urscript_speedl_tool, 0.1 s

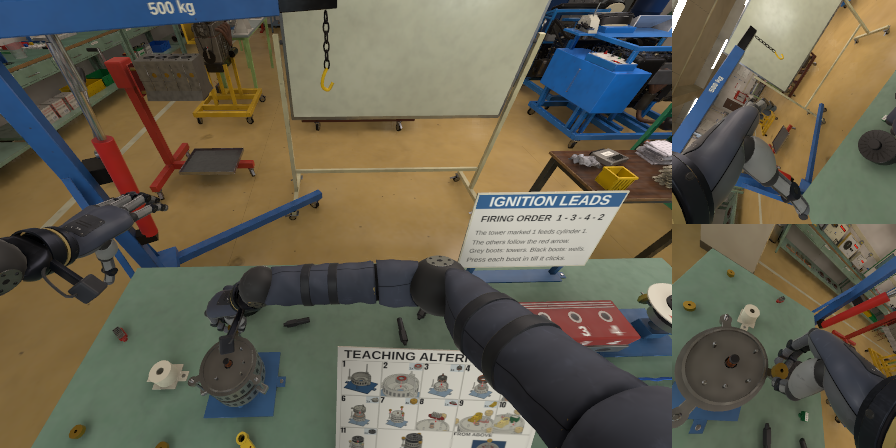R -245 622 265, 0 100 0, -97 0 23, 18, tips 15 28 125, 24 60 126, 6 61 125, -10 43 56, -22 42 51. L -384 400 336, -15 91 38, -34 32 -89, 96, tips 15 33 109, 21 -127 110, 4 -127 111, -13 -128 107, -30 -123 86. Base. Camera 1603, 0 72 70, 100 0 0

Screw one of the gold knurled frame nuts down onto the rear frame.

speedl(in_tool([0.000, 0.000, 0.000, 0.00, 0.00, 0.00]), a=5) # right
rq_move(246) # right
set_thumb([0.000, 0.000, 0.000]) # right
set_index([0.000, 0.000, 0.000]) # right
set_middle([0.000, 0.000, 0.000]) # right
set_ring([0.000, 0.000, 0.000]) # right
set_little([0.000, 0.000, 0.000]) # right
speedl(in_tool([0.000, 0.000, 0.000, 0.00, 0.00, 0.00]), a=5) # left
rq_move(0) # left
set_thumb([0.000, 0.000, 0.000]) # left
set_index([0.000, 0.000, 0.000]) # left
set_middle([0.000, 0.000, 0.000]) # left
set_ring([0.000, 0.000, 0.000]) # left
set_little([0.000, 0.000, 0.000]) # left
set_base([0.000, 0.000, 0.00])
